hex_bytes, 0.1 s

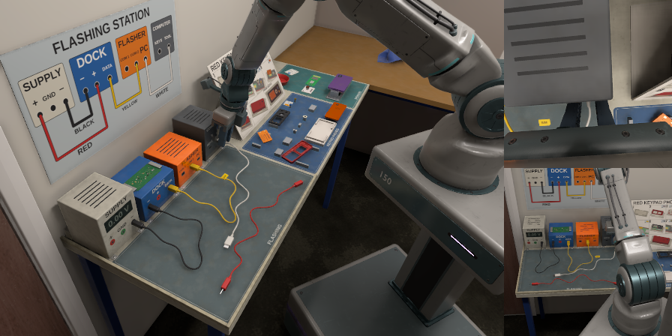R -48 619 860, -16 99 7, 45 1 89, 20. Base. Camera 666, 3 64 77, 100 -5 0

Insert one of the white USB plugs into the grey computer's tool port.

8038027F9800800800C34800800800
